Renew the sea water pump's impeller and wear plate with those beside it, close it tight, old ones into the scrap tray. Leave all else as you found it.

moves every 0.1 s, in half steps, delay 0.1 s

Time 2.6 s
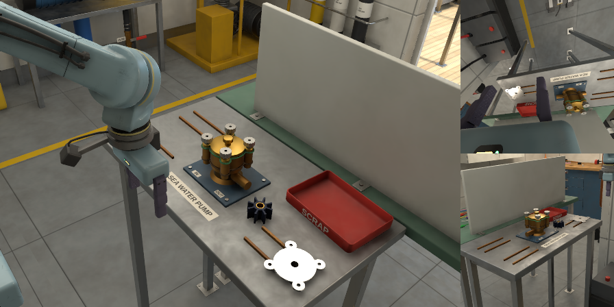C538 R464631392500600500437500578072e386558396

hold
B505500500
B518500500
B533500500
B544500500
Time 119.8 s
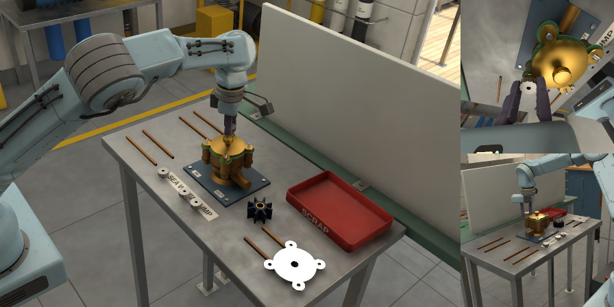C538 R503657472500600499482499402025e453589410

R500498500500494500509
hold
hold
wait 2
R493502501500544500500e477474524
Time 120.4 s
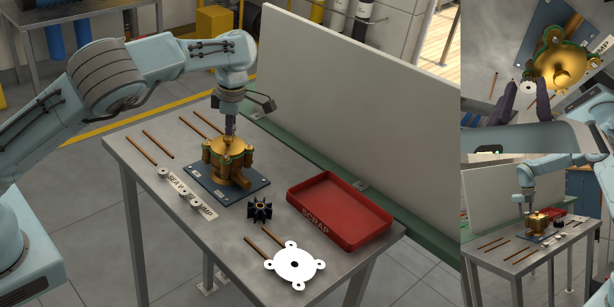C538 R503657472500600499483499401034e453589410

R487504500500586500500e454450546
R487500503500600500500e459458542
R491500504502602501500e474476529
R493500510500600500500e482486522
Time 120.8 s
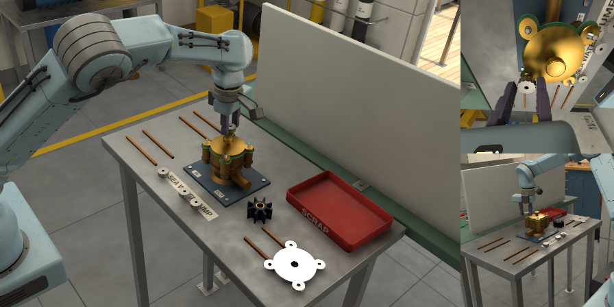C538 R501657472500600499429500429034e446581418

R493498514500602500500e486490524
R495500513501602498500e486492527
R500500513500604500500e488494528
R501498516500604500500e489496530
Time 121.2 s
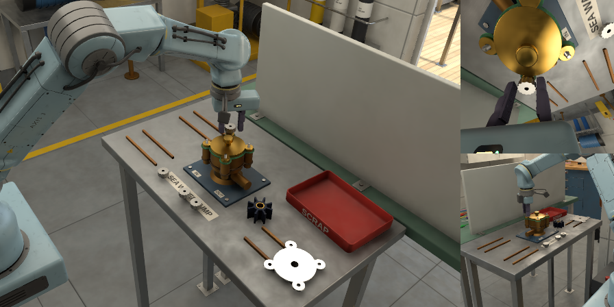C538 R500657475500600500400500500034e443579424

R504500513500606500500e491498531
R507500513500606500500e494500530
R510500512500608500500e496502529
R512502511500610500500
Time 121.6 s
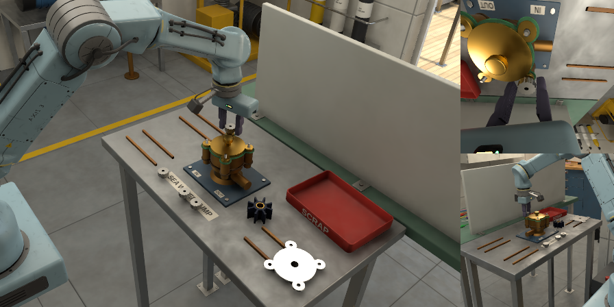C538 R501657478500600500431500573034e441579430

R512500506500608500500
R514500503500610500500
R516500499500612500500
R515500497500610500500
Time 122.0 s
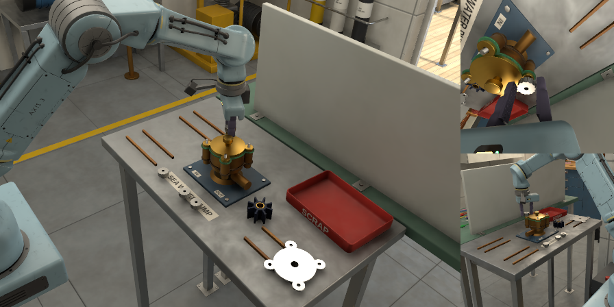C538 R504657479501600500509500600034e439580437

R514500494500610500500
R512500490502608501500e499504515
R511500488502612501500e498502513
R507500486500610500500
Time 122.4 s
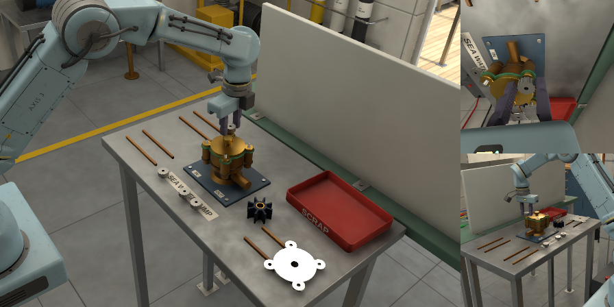C538 R507657477500600500580500559034e438581441

R504500488500610500500
R501500485500610500500
R497500483500612500496
R493500487500612500500
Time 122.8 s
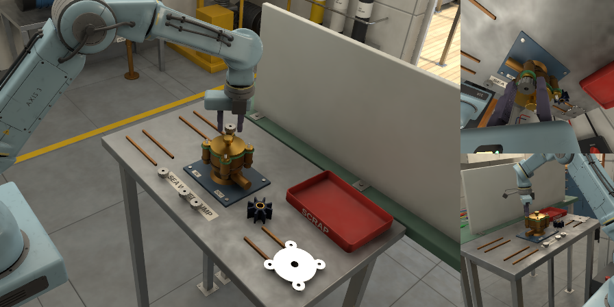C538 R508657474500600500598500479034e435580446

R488500492500602500484
R491500495500562500500
hold
hold
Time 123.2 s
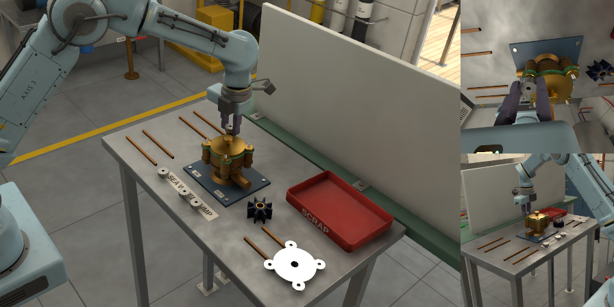C538 R506657473500600500568500427026e432580449

R500500500500492500500
R503500504500452500490e509498482
R504500509500410500500
R504498511500392500500
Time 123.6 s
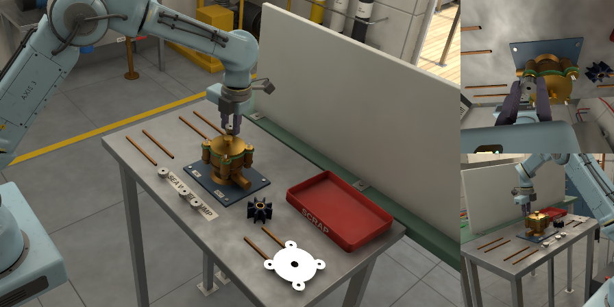C538 R506657473500600500584500446025e434579446

R501498512500388500500
R499498511500388500500
R496498512500388500500
R495498511500390500500
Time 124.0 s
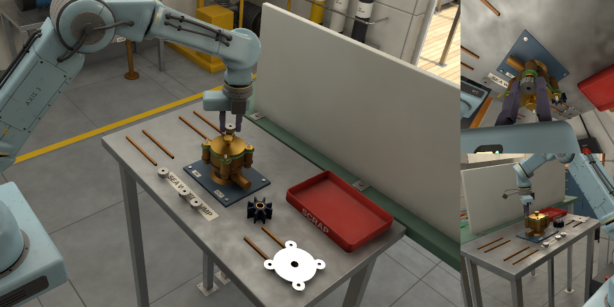C538 R507657476500600500596500527025e437580442

R493500510500388500500
R490500506500390500500e512500472
R489500504500390500500
R488500501500390500500
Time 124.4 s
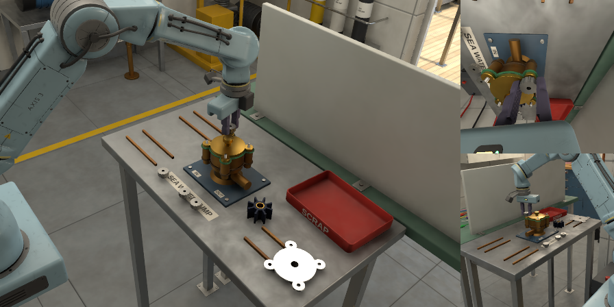C538 R505657478500600500543500590025e439580437

R488500501500390500500
R487498498500388500500
R489498495498392499500
R492500494498394499500
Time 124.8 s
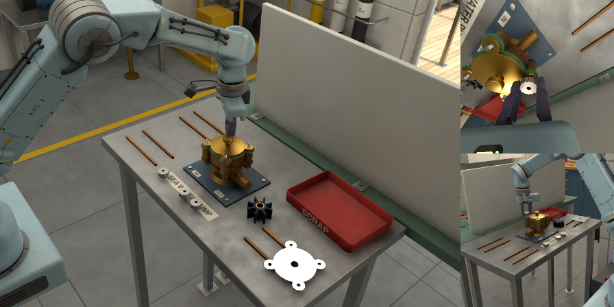C538 R502657478500600500460500592025e440579431

R493500492500396500500e511502470
R494500490500394500500e512504468
R496500489498396499500e510504471
R498500490500394500500
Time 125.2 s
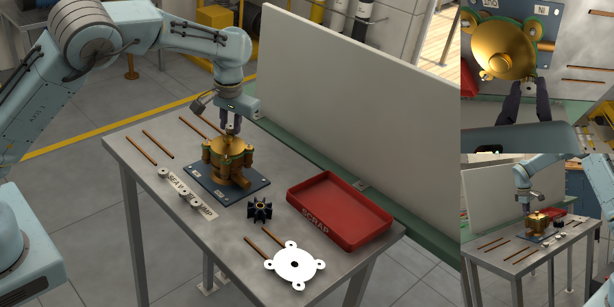C538 R501657476500600500406500535025e443580425

R501498489500396500500
R503498490500396500500
R505498491500396500500
R506498492500398500500
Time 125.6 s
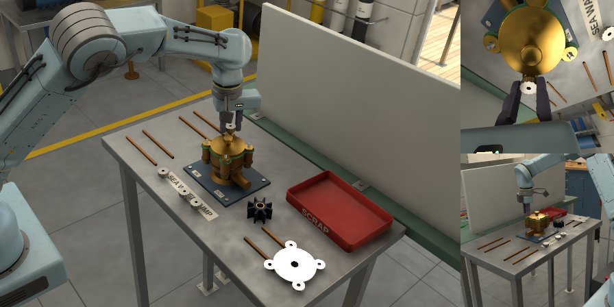C538 R501657473500600499409500458025e445581420

R508498493500400500500
R509498496500400500500
R509498496500406500500e519516480
R505498498500436500500
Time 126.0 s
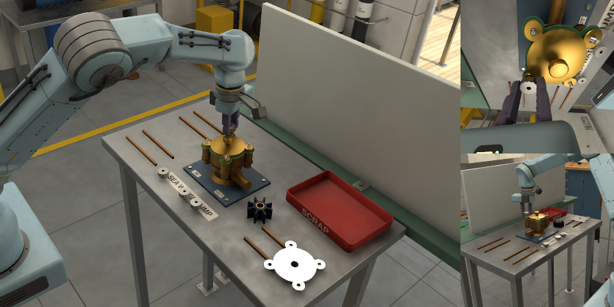C538 R503657472500600499464500407025e449584415

R502498501500476500510
R500500500500496500509
hold
hold
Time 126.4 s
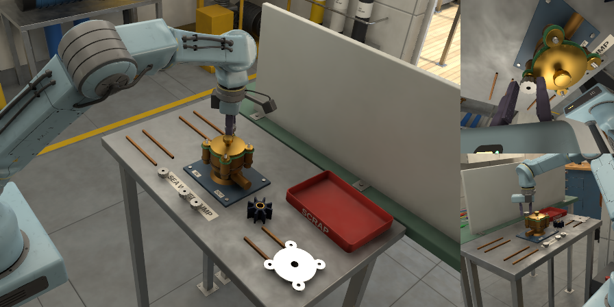C538 R503657472501600499483499401034e449585415

R499500502
hold
hold
R493500501502542501500
R487500498502582501500
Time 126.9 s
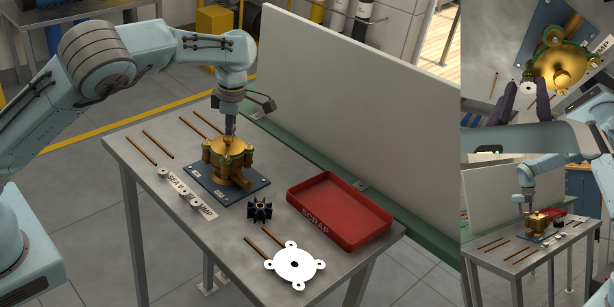C538 R503657472500600500471500404034e448584415

R487500503500598500500
R489500508500600500500
R490500511500600500500e486490520
R492500512500600500500e487492520
